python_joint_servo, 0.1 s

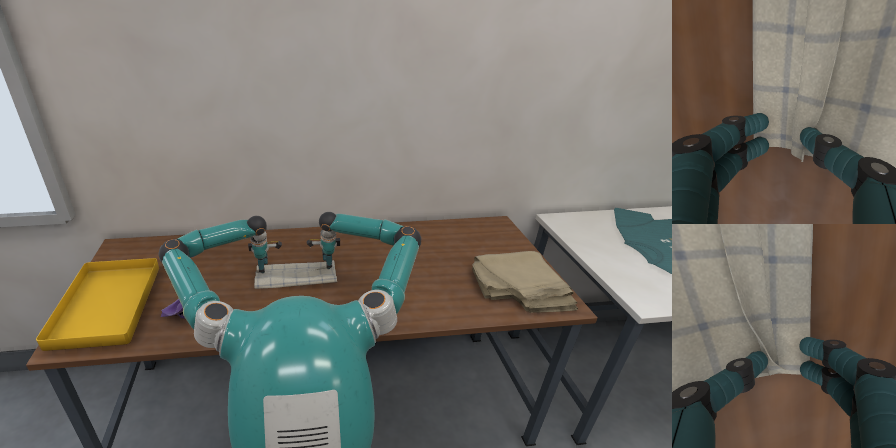R joints 125 62 -79 100 87 -83 67, 594 -132 830, 26 -1 -97, 97 0 26, 27, tips 0 -23 145, 12 21 147, -12 21 147. L joints 125 63 -79 101 -93 83 -113, 592 131 832, 27 0 -96, -96 0 -27, 26, tips 0 23 145, 12 -21 147, -12 -21 147. Torso joints 293. Base. Camera -831 -12 1877, 85 -9 -52, -11 -99 0
right.servo_j([2.182, 1.087, -1.383, 1.742, 1.512, -1.453, 1.162])
right.gripper.move(0.027)
right.move_thumb(0.000, -0.023, 0.145)
right.move_index(0.012, 0.021, 0.147)
right.move_middle(-0.012, 0.021, 0.147)
left.servo_j([2.188, 1.094, -1.387, 1.755, -1.629, 1.446, -1.974])
left.gripper.move(0.026)
left.move_thumb(0.000, 0.023, 0.145)
left.move_index(0.012, -0.021, 0.147)
left.move_middle(-0.012, -0.021, 0.147)
torso.move(0.293)
base.move(0.000, 0.000, 0.000)

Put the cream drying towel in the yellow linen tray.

right.servo_j([2.182, 1.073, -1.381, 1.705, 1.511, -1.454, 1.138])
right.move_index(0.012, 0.022, 0.147)
left.servo_j([2.188, 1.080, -1.386, 1.720, -1.629, 1.447, -1.996])
left.move_thumb(0.000, 0.022, 0.145)
left.move_index(0.012, -0.022, 0.147)
left.move_middle(-0.012, -0.020, 0.147)
